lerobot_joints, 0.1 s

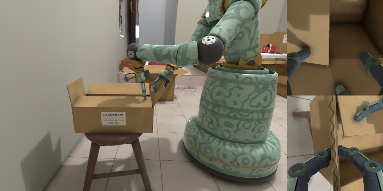R joints 52 -4 -70 88 6 -69 65, 423 181 422, 47 40 -79, 85 5 53, 0, tips 0 -3 95, 0 5 96. L joints 61 35 -44 79 60 -99 121, 474 192 412, -22 -11 -97, 6 -99 10, 49, tips 0 30 96, 0 -30 97. Torso joints 5. Camera 460 829 613, 3 -95 -31, -100 -4 2
{"right_j1.pos": 52.5, "right_j2.pos": -3.8, "right_j3.pos": -70.3, "right_j4.pos": 87.8, "right_j5.pos": 6.1, "right_j6.pos": -68.8, "right_j7.pos": 65.5, "right_grip.pos": 0, "right_thumb_x.pos": 0.0, "right_thumb_y.pos": -3.0, "right_thumb_z.pos": 95.1, "right_index_x.pos": 0.0, "right_index_y.pos": 5.1, "right_index_z.pos": 95.5, "left_j1.pos": 61.4, "left_j2.pos": 34.8, "left_j3.pos": -44.1, "left_j4.pos": 79.4, "left_j5.pos": 60.4, "left_j6.pos": -99.1, "left_j7.pos": 121.1, "left_grip.pos": 59, "left_thumb_x.pos": 0.0, "left_thumb_y.pos": 30.1, "left_thumb_z.pos": 96.1, "left_index_x.pos": 0.0, "left_index_y.pos": -30.2, "left_index_z.pos": 96.7, "t1.pos": 5.3}

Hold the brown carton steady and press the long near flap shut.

{"right_j1.pos": 52.5, "right_j2.pos": -3.8, "right_j3.pos": -70.3, "right_j4.pos": 87.9, "right_j5.pos": 6.1, "right_j6.pos": -68.8, "right_j7.pos": 65.5, "right_grip.pos": 0, "right_thumb_x.pos": 0.0, "right_thumb_y.pos": 12.9, "right_thumb_z.pos": 84.0, "right_index_x.pos": 0.0, "right_index_y.pos": -19.2, "right_index_z.pos": 78.0, "left_j1.pos": 61.1, "left_j2.pos": 34.0, "left_j3.pos": -44.8, "left_j4.pos": 78.3, "left_j5.pos": 59.2, "left_j6.pos": -98.2, "left_j7.pos": 121.0, "left_grip.pos": 59, "left_thumb_x.pos": 0.0, "left_thumb_y.pos": 30.2, "left_thumb_z.pos": 96.1, "left_index_x.pos": 0.0, "left_index_y.pos": -30.0, "left_index_z.pos": 96.7, "t1.pos": 5.3}
